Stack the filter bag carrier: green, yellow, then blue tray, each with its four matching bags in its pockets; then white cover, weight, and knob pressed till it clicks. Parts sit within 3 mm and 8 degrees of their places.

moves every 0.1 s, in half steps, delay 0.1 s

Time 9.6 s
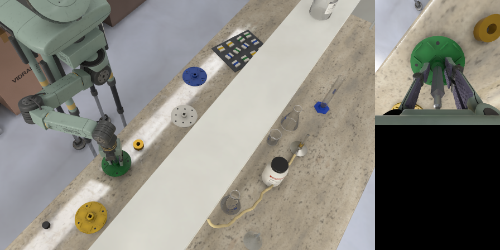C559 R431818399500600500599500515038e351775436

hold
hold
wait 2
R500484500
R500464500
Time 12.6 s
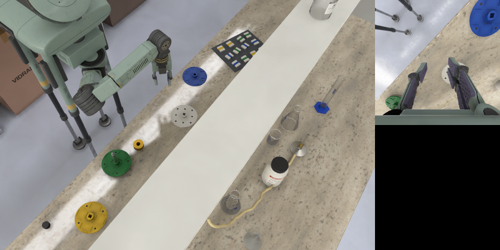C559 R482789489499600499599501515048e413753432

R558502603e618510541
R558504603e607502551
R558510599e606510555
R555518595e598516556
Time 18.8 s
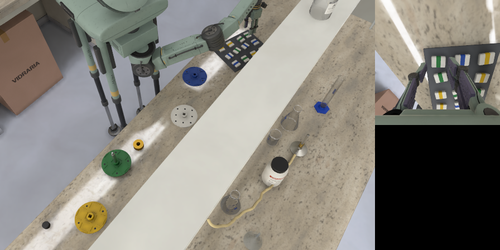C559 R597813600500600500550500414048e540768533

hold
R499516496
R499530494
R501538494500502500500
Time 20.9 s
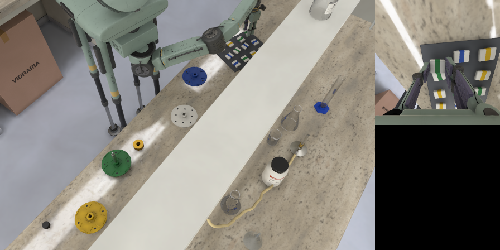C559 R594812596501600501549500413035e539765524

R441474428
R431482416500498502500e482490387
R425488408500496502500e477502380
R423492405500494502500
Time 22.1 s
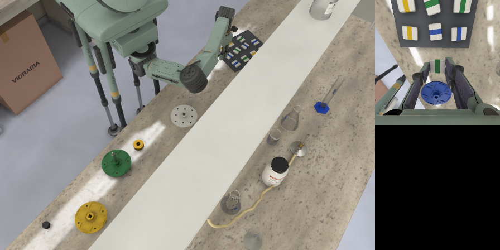C559 R551807544501600500558499418035e515762466

R423500409500494502500
R423500407500494502500e398518426
R423500409500492502500
R423500409498492502500
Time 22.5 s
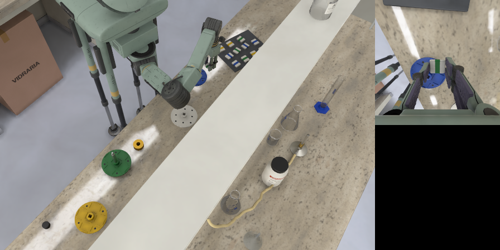C559 R536807526501600500562500421035e497766449

R423502407498494502500e378524448
R423500405498494502500e350502462
R423500407498492502500e335492477
R421500407500492502500e331500492
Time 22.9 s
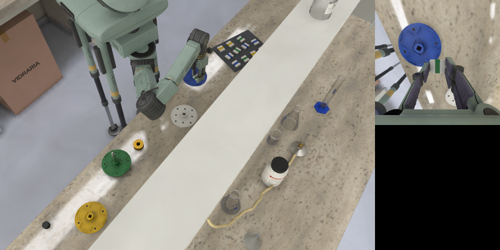C559 R520807507501600500566499424035e471770438

R424500411500494502500e332500508
R423500407500494502500e326498527
R423498409498492502500e332492547
R423500407498492502500e339494562
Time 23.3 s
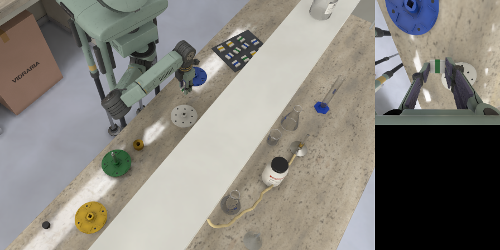C559 R504807488500600501569500428035e436771439

R426500410498494500500e355492575
R423500409500494500500e374502577
R423498407500494500500e391502580
R423498407498492502500e411496578
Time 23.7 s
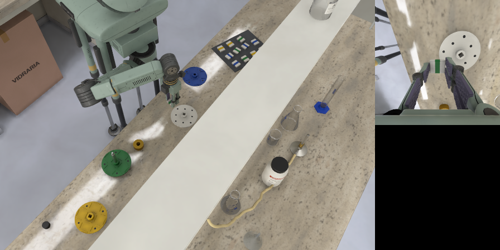C559 R489807470501600501573500431035e406771453

R423500409498492502500e427490577
R423500409498494500500e440494571
R425500406498494500500e454486566
R425500408498494500500e466498547
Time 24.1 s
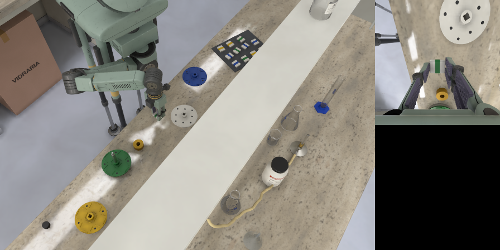C559 R473807451501600501576500435035e389770469

R423498407498492502500e475498537
R423500407498494500500e483496530
R425500406498494500500e489502516
R425502406e493508505
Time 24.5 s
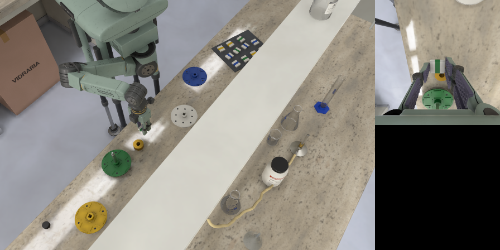C559 R457807432500600501579500438035e383770477

R427504408498496500500e499492506
R428506410e503488504
R438508422
R451512438
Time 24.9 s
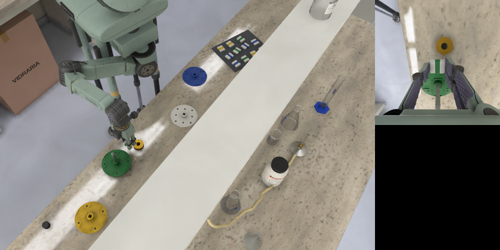C559 R442808414501600501580500440035e383769479

R470512459498500502500
R486510478
R496506491
R499506496
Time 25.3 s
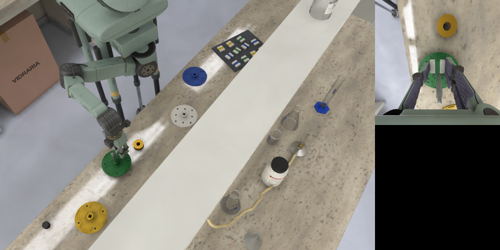C559 R436810407500600501580500440035e383771477

hold
hold
hold
R503514495
R507528493500498500500
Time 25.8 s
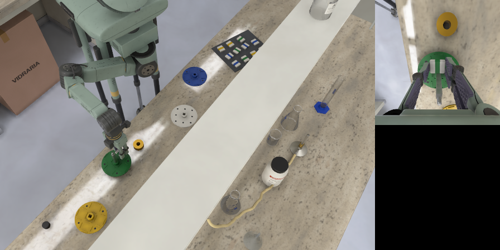C559 R436811407500600500580500440035e383772476

R505534495
R504528497
R500520500
R500512500500500500513
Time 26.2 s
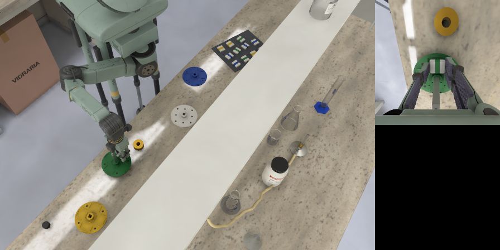C559 R437816406500600500581500441035e383774475

R500506500
hold
hold
hold
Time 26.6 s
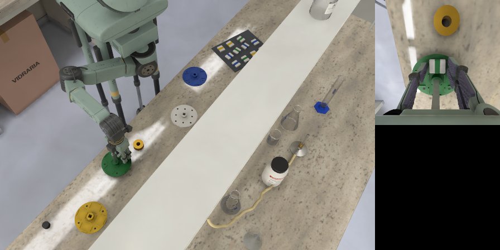C559 R437818406500600500581500441048e382775475

hold
R500488502
R505474507
R521468523
R540470541
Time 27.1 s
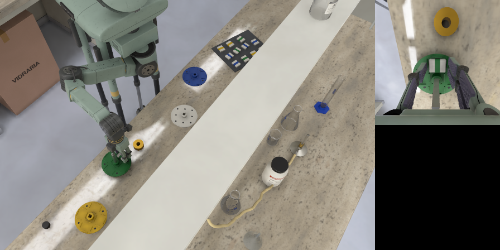C559 R438816406500600500581500441048e383774475

R563476561500502500500
R578480577
R583486584500504498500e509470506
R583492584500504498500e513468504
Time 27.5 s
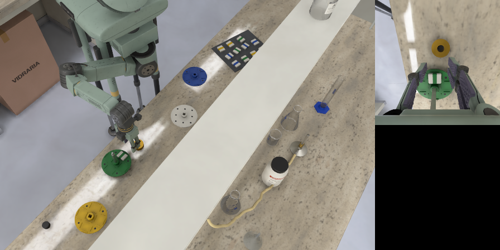C559 R449811418500600500580500440048e384770477

R588496585502506500500
R587500583502506500500
R587500583502508498500e528496464
R585500583502508498500e532498457
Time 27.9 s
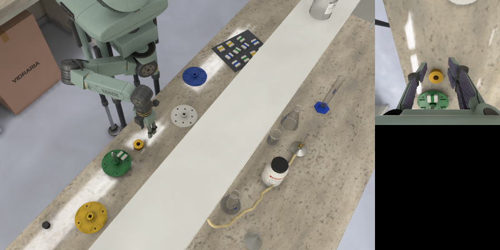C559 R466809435499600499578500437048e387763476

R587500583502506498500e543500447
R590500585502506500500e555498438
R590500585502506500500e567508426
R587500583502506498500e577496434
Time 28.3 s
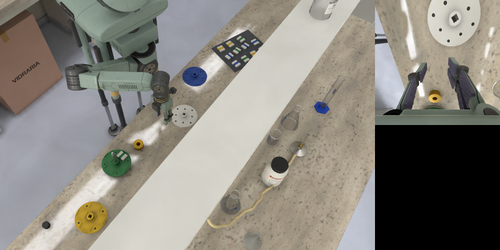C559 R484809452499600499575500434048e396762466

R587500581502506498500e587494434
R587500583502508498500e601498434
R587500583502508500500e616498435
R588500585502506500500e628498443
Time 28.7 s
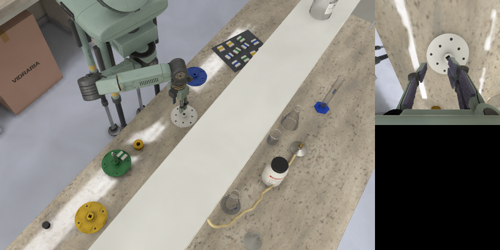C559 R501809469500600499572500430048e414761452

R587500583500506498500e637500451
R590500585500506498500e648514455
R587500581502508498500e646508474
R587500583502508500500e646506488
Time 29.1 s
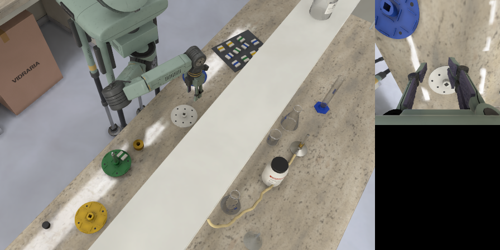C559 R519809486500600499568500427048e442761442

R587500583502506498500e643504503
R587500583500506498500e649516512
R587500583500506498500e636504527
R585500581502506498500e625506537
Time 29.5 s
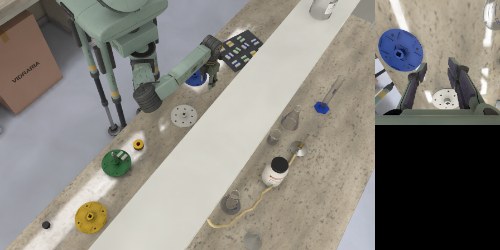C559 R537809503499600499565500424048e473762442

R587500583502506498500e621508546
R587500583502508498500e614504555
R587502581500508498500
R587500581500506498500
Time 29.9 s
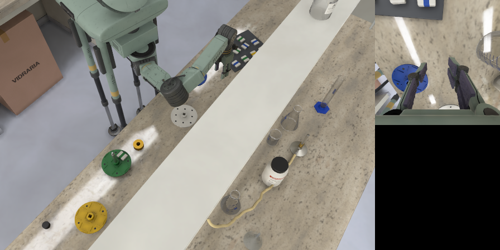C559 R554810520499600500561500421048e498763452

R589500583500506498500
R587502581502506498500
R586504579502504498500
R586506579
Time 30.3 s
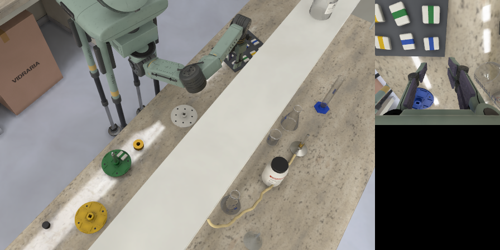C559 R572810537499600499557500418048e516761468

R574508569
R559510552502502498500
R538510529
R521510514
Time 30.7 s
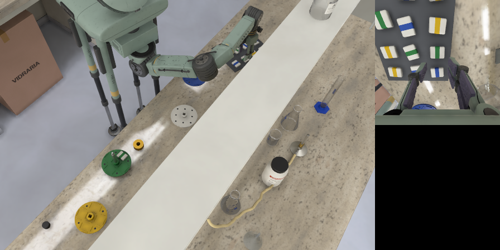C559 R586811552499600500556500417048e529763484

R509508506
R504504501
hold
hold
